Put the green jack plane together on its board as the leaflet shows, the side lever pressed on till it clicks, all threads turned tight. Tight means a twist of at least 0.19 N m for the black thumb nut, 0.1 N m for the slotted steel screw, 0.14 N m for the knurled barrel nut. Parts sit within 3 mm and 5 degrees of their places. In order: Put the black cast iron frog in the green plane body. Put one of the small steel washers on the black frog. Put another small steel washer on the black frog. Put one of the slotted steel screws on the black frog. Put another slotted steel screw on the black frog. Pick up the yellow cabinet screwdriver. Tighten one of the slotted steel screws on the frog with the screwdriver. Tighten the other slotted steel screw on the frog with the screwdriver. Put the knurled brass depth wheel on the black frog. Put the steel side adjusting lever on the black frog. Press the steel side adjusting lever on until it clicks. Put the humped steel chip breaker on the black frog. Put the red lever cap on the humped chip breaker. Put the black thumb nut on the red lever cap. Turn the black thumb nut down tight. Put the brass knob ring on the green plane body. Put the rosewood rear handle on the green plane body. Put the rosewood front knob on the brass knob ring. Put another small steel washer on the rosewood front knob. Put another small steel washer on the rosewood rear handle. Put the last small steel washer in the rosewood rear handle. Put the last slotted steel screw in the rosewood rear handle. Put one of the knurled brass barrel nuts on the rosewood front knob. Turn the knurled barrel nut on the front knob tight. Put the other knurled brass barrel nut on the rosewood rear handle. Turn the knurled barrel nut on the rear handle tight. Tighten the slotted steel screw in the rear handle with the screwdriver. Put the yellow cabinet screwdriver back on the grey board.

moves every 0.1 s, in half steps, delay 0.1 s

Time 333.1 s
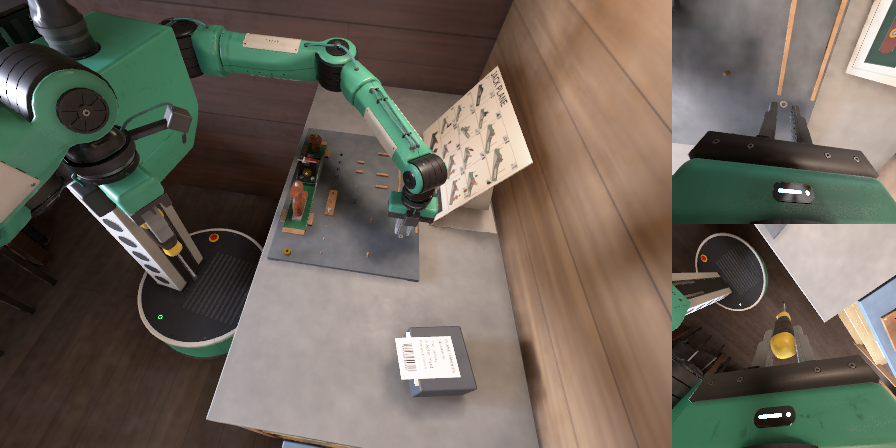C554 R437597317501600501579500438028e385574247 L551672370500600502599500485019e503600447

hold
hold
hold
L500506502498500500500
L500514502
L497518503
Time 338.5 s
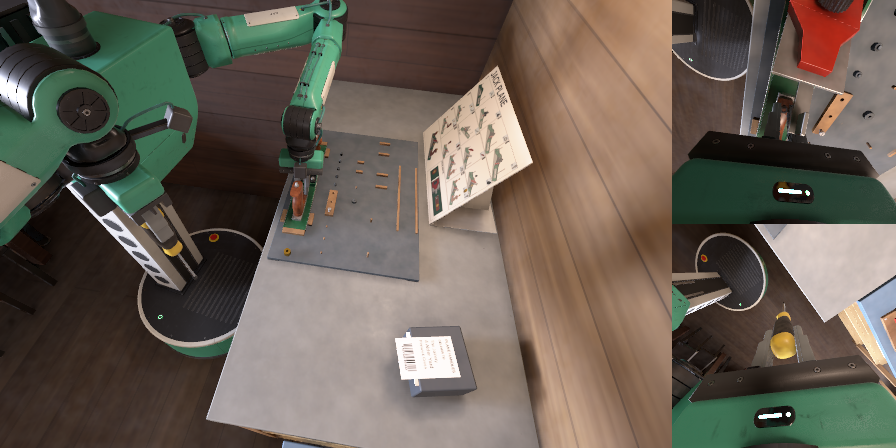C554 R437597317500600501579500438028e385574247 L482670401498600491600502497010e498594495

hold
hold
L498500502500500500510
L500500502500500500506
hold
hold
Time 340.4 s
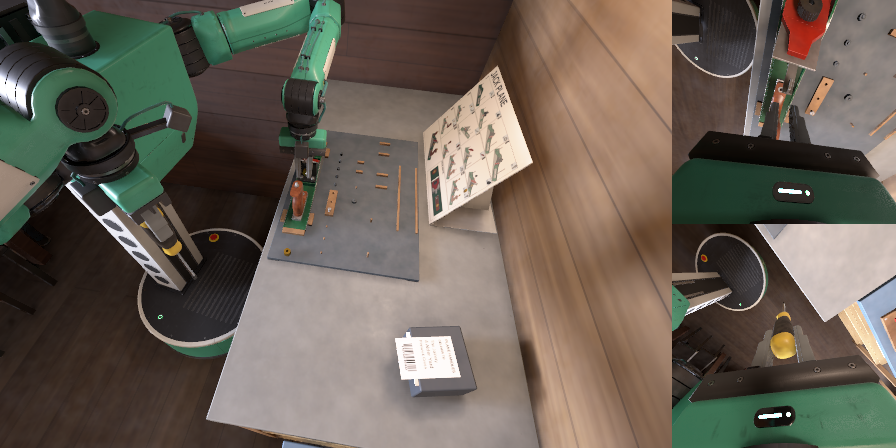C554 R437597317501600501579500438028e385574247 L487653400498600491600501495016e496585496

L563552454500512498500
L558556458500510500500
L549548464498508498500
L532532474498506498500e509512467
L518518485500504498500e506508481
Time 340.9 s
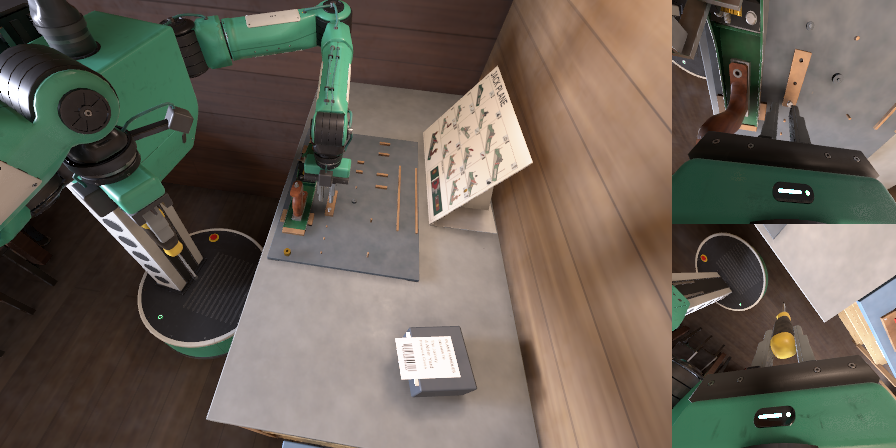C554 R437598317500600501579500438028e385574247 L501666389498600492599501487016e501592485

L510506494e504506493
Le501500494
L500500502498500500500
hold
hold
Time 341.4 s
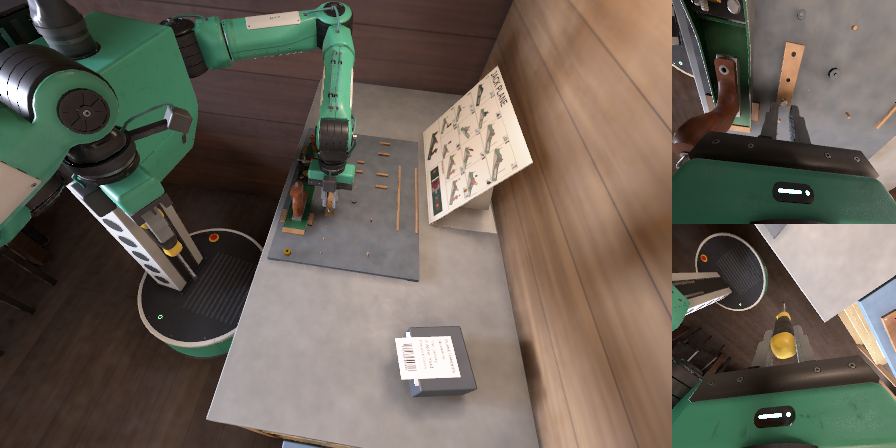C554 R437597317500600501579500438028e385574247 L502667389498600491599500486016e501593484

hold
L498508502500500500503
L498518502
L498522502
L498518502
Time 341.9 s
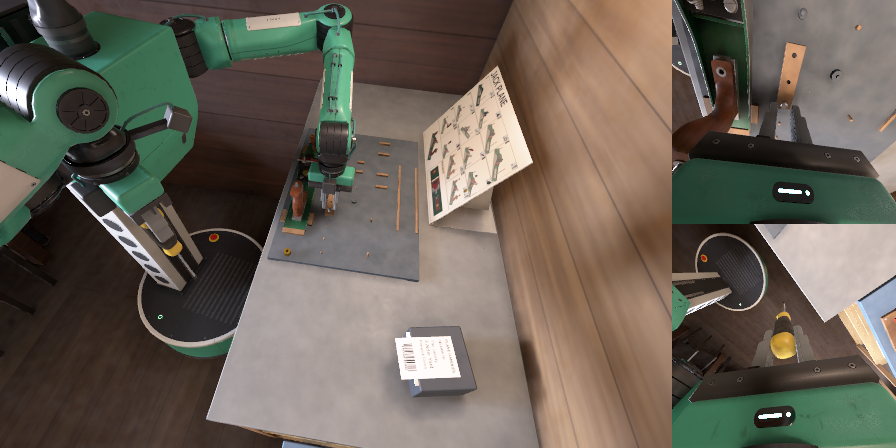C554 R437597317500600501579500438028e385574247 L502670389498600491599500486019e501594484

L498510502
hold
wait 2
L500500502500500500481
hold
L498498502
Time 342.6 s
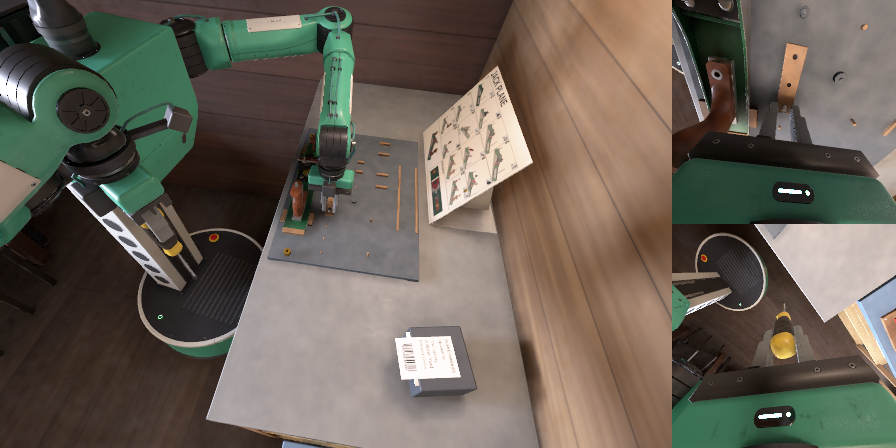C554 R437597317500600501579500438028e385574247 L502672389498600491599501486010e501595484

hold
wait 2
L498492502
L497482503
L490468508
L478454516500496500500
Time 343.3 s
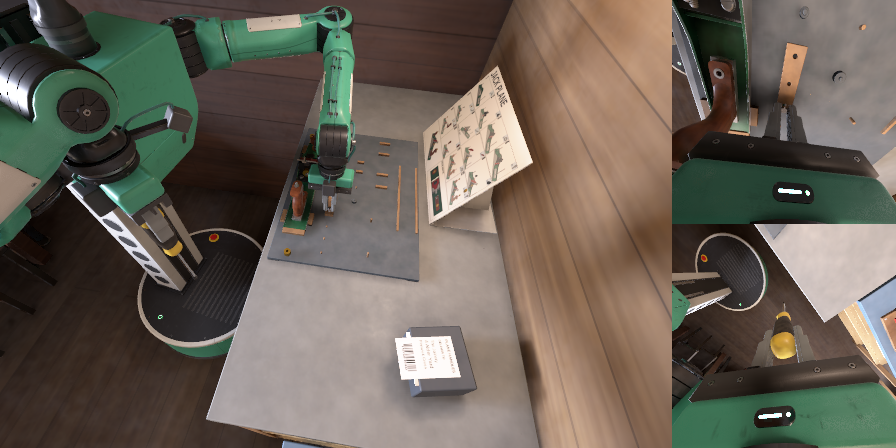C554 R437597317500600501579500438028e385574247 L502671389498600491599501486010e501595484

L463440529500494500500
L448428542500492500500e484462544
L438424548500490502500e480456545
L436424547500488502500
L447456537502490502500
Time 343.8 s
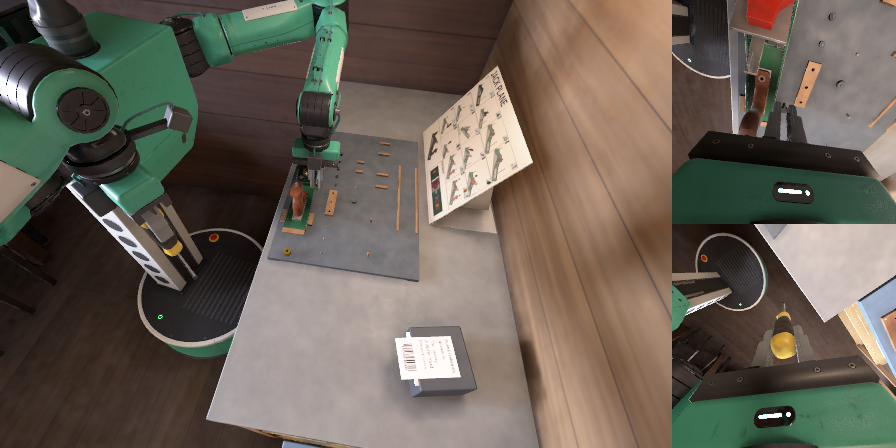C554 R437597317500600501579500438028e385574247 L491654397499600490600500492010e497586494

L465510521502494502500
L480550508
L492568498500498502500
L497560497e507528485
L497540497
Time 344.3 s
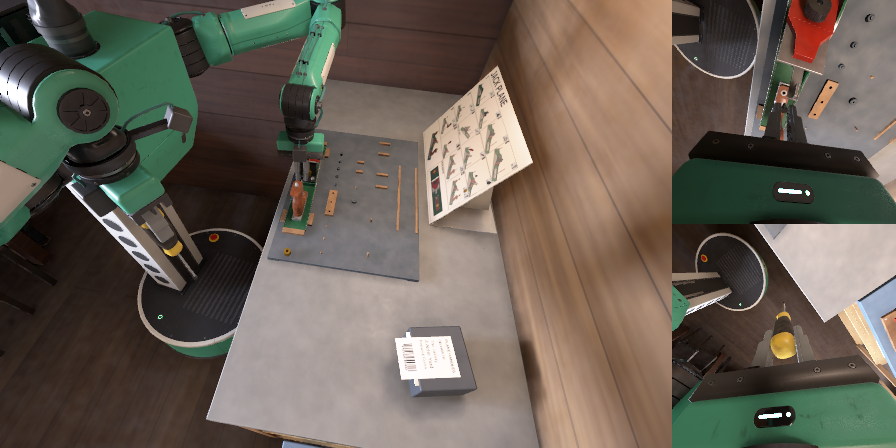C554 R437598317500600501579500438028e385574247 L483658401498600491600502497010e496588497

L496520499
hold
hold
hold
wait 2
L498502502
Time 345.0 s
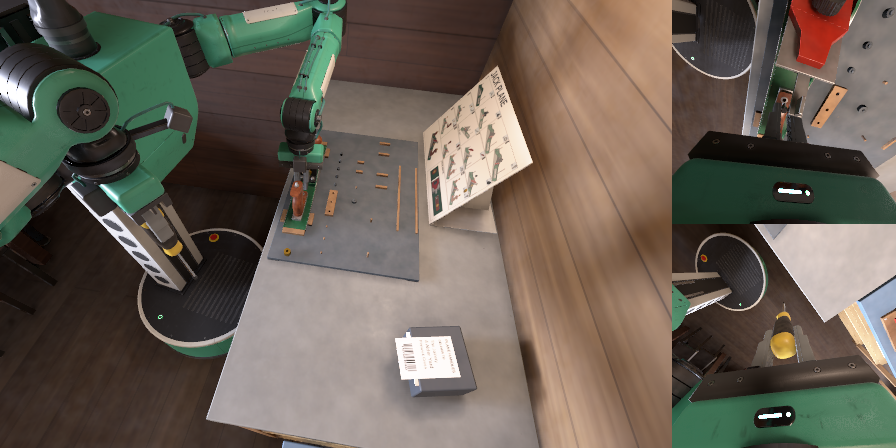C554 R437597317500600501579500438028e385574247 L482664401498600491600502498010e497590496

L498506502502500498500
L498510502
L498508502502500498500
L498506502
L498504502
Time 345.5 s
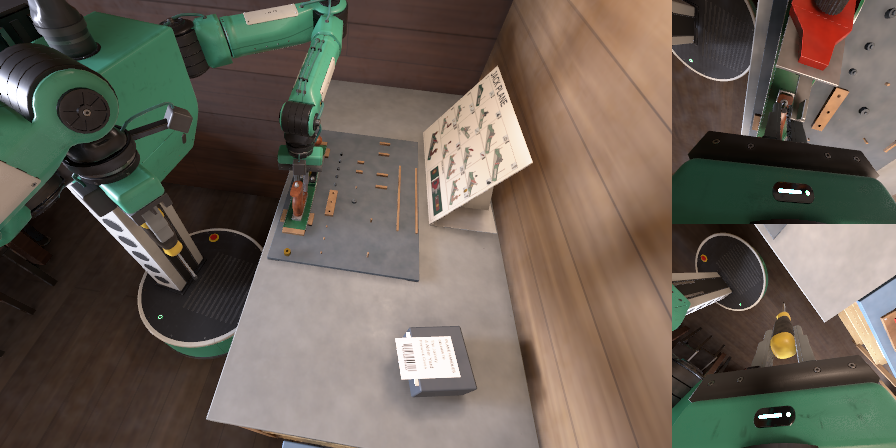C554 R437597317500600501579500438028e385574247 L482666401499600493600501498010e498591494

L500502502
L500502502
hold
hold
L500500502
hold
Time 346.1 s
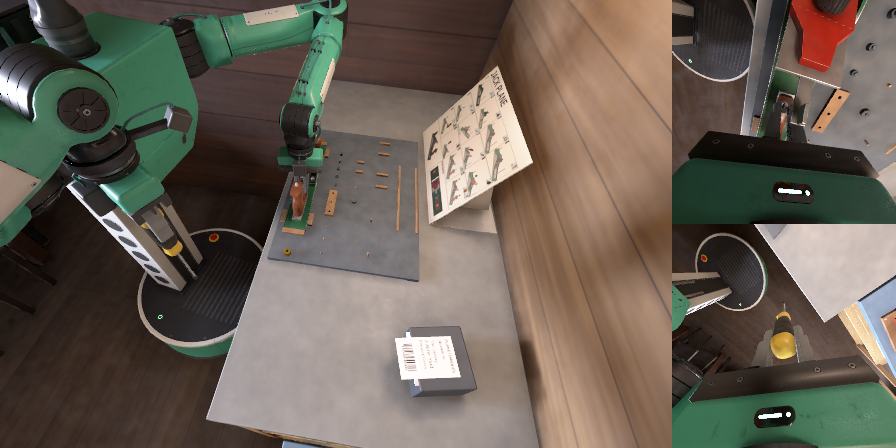C554 R437597317500600501579500438028e385574247 L482667401499600493600501498010e498592494

L500502502
L498504502
L498504502
L498504502
L498504502
